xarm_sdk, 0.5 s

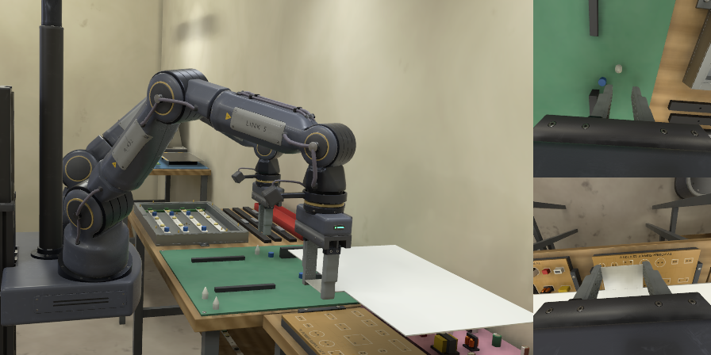R 357 -662 148, 0 0 -100, 0 100 0, 59. L 518 7 67, 0 0 -100, 1 100 0, 28. Base. Camera -70 -1522 465, 35 92 -15, 94 -35 6
right.set_servo_cartesian([357.3, -662.3, 147.5, 180.0, -0.1, -179.9])
right.set_gripper_position(459)
left.set_servo_cartesian([517.9, 6.8, 67.4, 179.8, -0.2, 179.6])
left.set_gripper_position(216)
base.move(0.0, 0.0, 0.0)

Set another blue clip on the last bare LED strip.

right.set_servo_cartesian([357.5, -662.3, 148.2, 179.9, 0.4, -179.9])
right.set_gripper_position(383)
left.set_servo_cartesian([526.4, -30.7, 33.2, 180.0, 0.0, 179.5])
